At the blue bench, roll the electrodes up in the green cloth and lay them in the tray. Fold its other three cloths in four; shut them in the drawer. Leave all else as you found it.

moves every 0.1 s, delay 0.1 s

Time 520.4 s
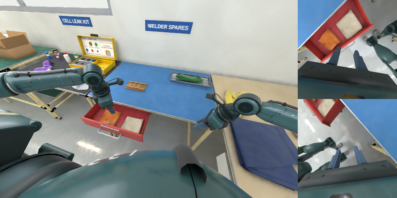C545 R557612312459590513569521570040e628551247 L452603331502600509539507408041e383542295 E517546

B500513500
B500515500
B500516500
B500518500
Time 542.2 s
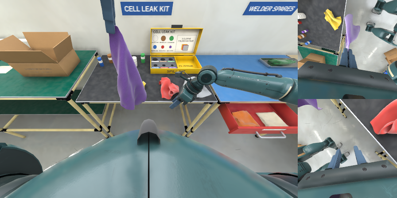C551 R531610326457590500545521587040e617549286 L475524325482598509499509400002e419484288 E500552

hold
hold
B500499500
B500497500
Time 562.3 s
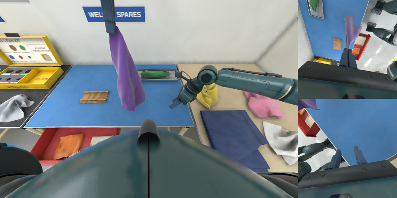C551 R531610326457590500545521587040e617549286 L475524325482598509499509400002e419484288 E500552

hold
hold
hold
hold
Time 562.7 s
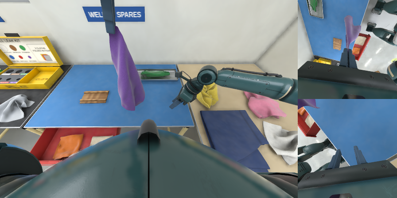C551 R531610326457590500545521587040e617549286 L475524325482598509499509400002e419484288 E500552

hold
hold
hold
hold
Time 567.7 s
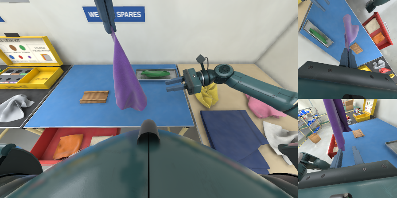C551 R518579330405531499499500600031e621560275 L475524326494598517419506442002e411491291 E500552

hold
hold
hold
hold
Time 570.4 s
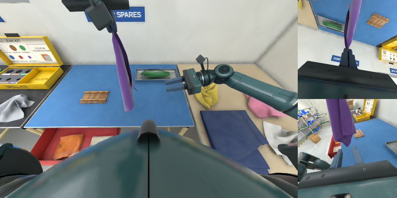C551 R518579330405531499499500600031e621560275 L475524331495576565401501490002e404491286 E500552

L500500503511508500500
L500500503511509500500
L500500503511509500500e485507493
L499500503511509499500
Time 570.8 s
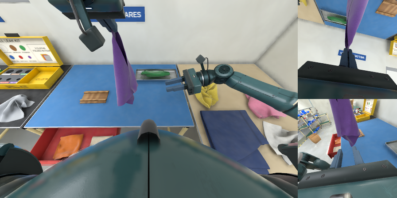C551 R518579330405531499499500600031e621560275 L475524332504564577400502503002e399494284 E500552

L499500503511509499500
L499501502510508500500
L500500502508507500500
L500500502506505500500
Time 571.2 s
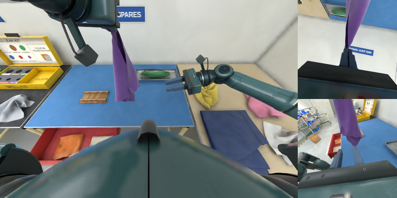C551 R518579330405531499499500600031e621560275 L474524333514552585401501515002e393498282 E500552

L500500501504503500500
L500500500502502500500
hold
hold
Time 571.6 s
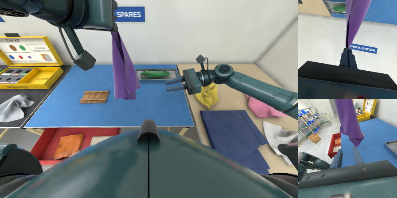C551 R518579330405531499499500600031e621560275 L474524333518547586402500520002e390501281 E500552

hold
hold
hold
hold
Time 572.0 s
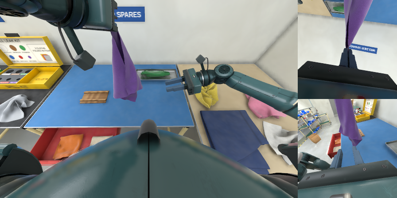C551 R518579330405531499499500600031e621560275 L474524333518547586402500520002e390501281 E500552

hold
hold
hold
hold
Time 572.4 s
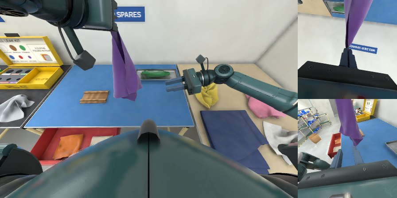C551 R518579330405531499499500600031e621560275 L474524333518547586402500520002e390501281 E500552

hold
hold
hold
hold
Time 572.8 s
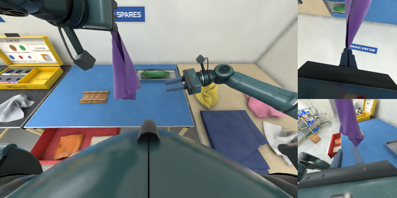C551 R518579330405531499499500600031e621560275 L474524333518547586402500520002e390501281 E500552

hold
hold
hold
hold
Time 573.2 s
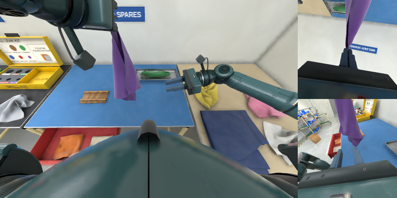C551 R518579330405531499499500600031e621560275 L474524333518547586402500520002e390501281 E500552

hold
hold
hold
hold
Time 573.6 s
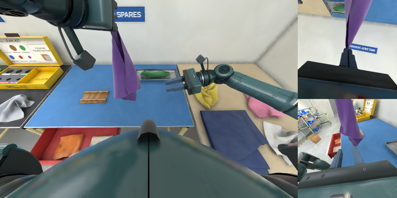C551 R518579330405531499499500600031e621560275 L474524333518547586402500520002e390501281 E500552

hold
hold
hold
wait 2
R499499500501501500500 L500500502500497500500
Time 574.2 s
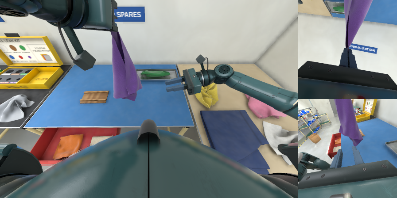C551 R518579330405531499499500600031e621560275 L474524333518547586402500520002e390501281 E500552

R498499500502502499500 L499500503501494500500
R497499500502504499500 L499500504501491500500
R496499501502505499500 L499501505500489500500
R495499501502505498500 L499501505500487500500
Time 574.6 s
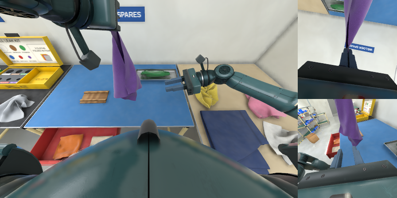C551 R518579330405532503503498600031e622559274 L474524334511547588401500512002e393499283 E500552

R496499501502505498500 L498501505500487500500
R495499501502506499500 L498501505500487500500
R495499501502506499497 L498500505500487500500
R495499501502505498500 L498500505500487500500e522488506
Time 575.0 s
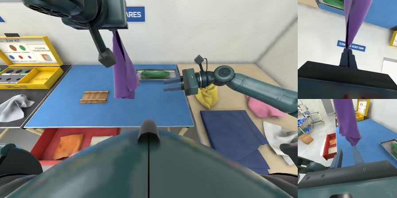C551 R515579331407534512510495599031e623558274 L473525337494547588400500493002e402494287 E500552

R495499502502505498500 L499501505500487500500
R494499502502506498500 L499501504500487500500
R494499501503506499500 L499501504500487500500e522489502
R494499501503505499500 L498501504500487500500e523484497
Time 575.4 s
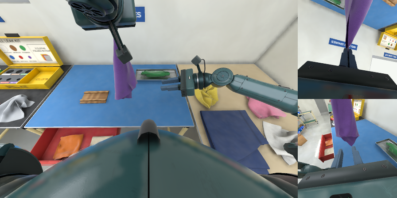C551 R513578331409536522520491598028e623555274 L473525339475547585404500472002e413489290 E500552

R494500501502505498500 L499500503500487500500e523482495
R493500502502506498500 L499500503500487500500e524483494
R493500501502506499500 L498501504500487500500e525484493
R493500501502505499500 L499501504500487500500e525486494
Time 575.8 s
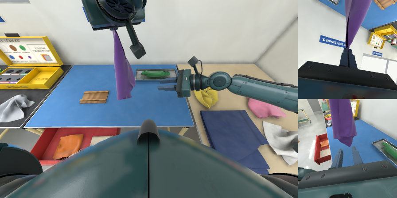C551 R510578332412537529526487596028e623552276 L472525340461547579410500456002e421483288 E500552

R493499501502505498500e497492507 L499500503500487500500e525487494
R493500500502505498500e496498506 L499500503500487500500e525489494
R493500501502505499500e496507504 L499500503500487500500e525490493
R493501502502505499500e494514504 L500501503500487500500e526492493
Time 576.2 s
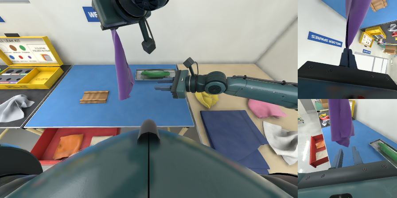C551 R507578332415538537533483593028e621549279 L472525342446547570421500439002e432478286 E500552

R493500503502506498500e493516504 L500501502500487500500e525494495
R492500504502506498500 L499500502500487500500
R491500504503506498500 L499500502500487500500e519502503
R492502505503505498500 L500502503500488500500e521501501
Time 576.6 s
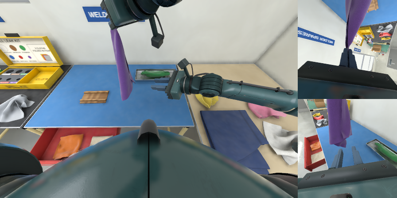C551 R504578333419538545540480589028e618556281 L471525343434547558434500425002e442475284 E500552

R492501505502505499500 L500501503500487500500e524500498
R491501505502506499500 L501500502500487500500
R490501506502506499500 L501500502500488500500
R490501507502506498500 L500501502500488500500
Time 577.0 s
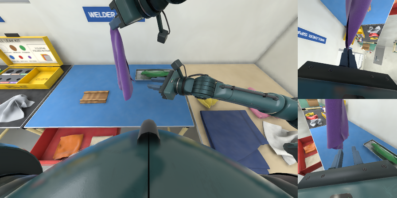C551 R500579335424538553547476585028e614562284 L471526344424547544450500414002e451476285 E500552

R490501507502505498500 L500501502500487500500
R490501507503505498500 L501501502500487500500
R490501507503506498500 L501500502500487500500
R490501506502505499500 L501500501500488500500e516509504
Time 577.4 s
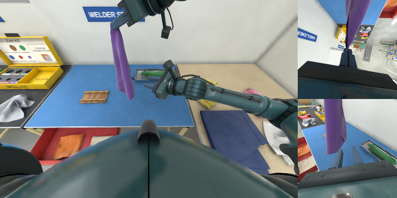C551 R496579338429538560552472580028e607568288 L472526345417547529467500406002e457481288 E500552

R491501505501504499497 L501501501500490500500e517506500
R494501504501503499497 L501500501501493500500
R496501502501503500500 L501500501501495500500e510502498
R498501501 L500500500
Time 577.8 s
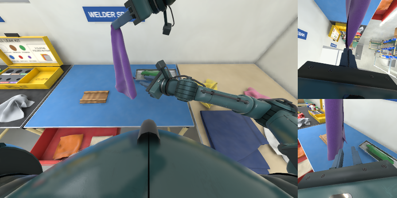C551 R492579341434538565557469576025e601571291 L472526345413547517481500402002e463484290 E500552

hold
hold
hold
hold
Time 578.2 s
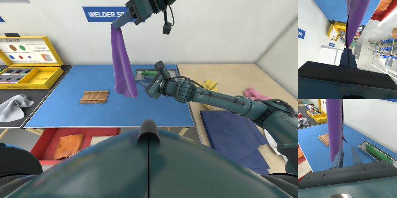C551 R492579341435537566558469575025e600573291 L472526345413547515483501401002e465484289 E500552

hold
hold
hold
R497501503500498499500
R494502506500496500500
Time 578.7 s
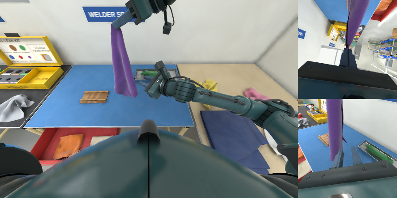C551 R492579341435537566558469575025e600573291 L472526345413547515483501401002e465484289 E500552

R490504509500493500500
R488506511500491500500
R488505512500491500500
R488505511500491500500
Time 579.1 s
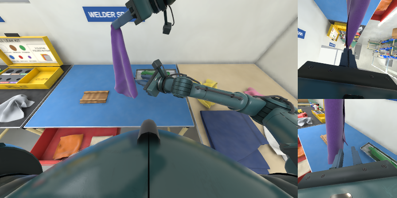C551 R488581345429538560551468580025e599570293 L472526345413547515483501401002e465484289 E500552

R488505510500492500500
R490504509500493500500
R493503507500495500500
R496501505500496500500
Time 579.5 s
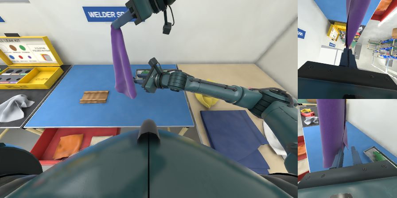C551 R483583349422538551540468586025e597565298 L472526345413547515483501401002e465484289 E500552

R498501502
hold
hold
R500500500
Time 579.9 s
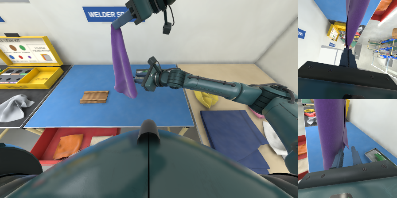C551 R482584350421538548538468587025e596563299 L472526345413547515483501401002e465484289 E500552

hold
hold
hold
hold
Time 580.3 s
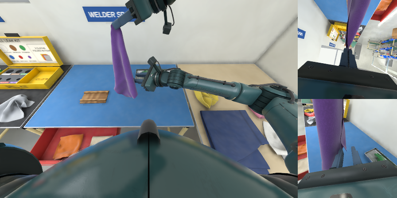C551 R482584350421538548538468587025e596563299 L472526345413547515483501401002e465484289 E500552

hold
hold
hold
hold
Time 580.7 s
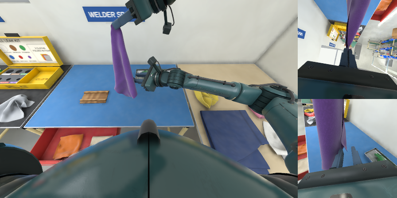C551 R482584350421538548538468587025e596563299 L472526345413547515483501401002e465484289 E500552

hold
hold
R496503501
R492505503
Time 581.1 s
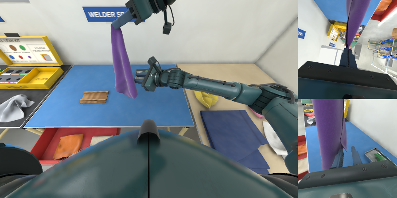C551 R482584350421538548538468587025e596563299 L472526345413547515483501401002e465484289 E500552

R490505504
R491505504500500500495
R494504503
R496503503
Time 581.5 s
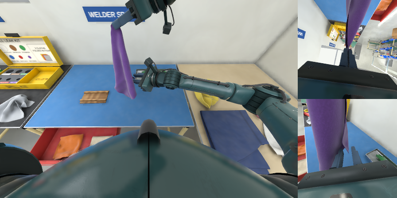C551 R478586352421538548538468587022e593565300 L472526345413547515483501401002e465484289 E500552

hold
hold
hold
R500500500500500500480
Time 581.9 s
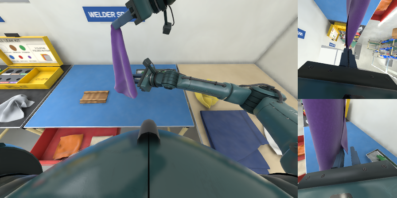C551 R477586352421538548538468587020e592566301 L472526345413547515483501401002e465484289 E500552

hold
hold
hold
hold
